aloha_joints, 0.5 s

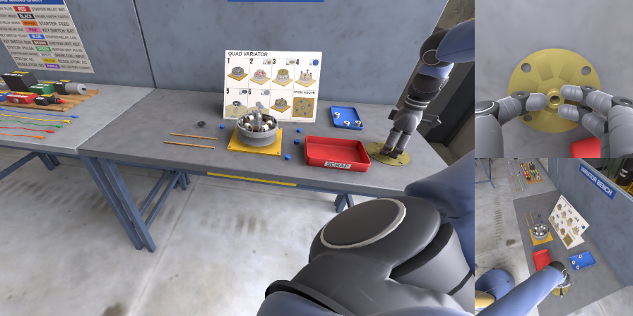R joints 37 133 -69 109 -57 25 -24, 192 -896 8, 1 3 -100, -24 97 2, 16, tips 0 -20 157, 15 18 160, -15 17 160. Torso joints 537. Base. Head -43 39. Camera 113 -67 484, 57 -53 -63, -68 -73 0
[0.650, 2.321, -1.208, 1.897, -0.998, 0.445, -0.419, 0.10, 0.000, -0.020, 0.157, 0.015, 0.018, 0.160, -0.015, 0.017, 0.160, 0.537, 0.000, 0.000, 0.000, -0.748, 0.678]

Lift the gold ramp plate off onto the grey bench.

[0.650, 2.321, -1.207, 1.899, -0.997, 0.444, -0.417, 0.22, 0.000, -0.029, 0.158, 0.015, 0.028, 0.160, -0.015, 0.027, 0.160, 0.537, 0.000, 0.000, 0.000, -0.748, 0.678]
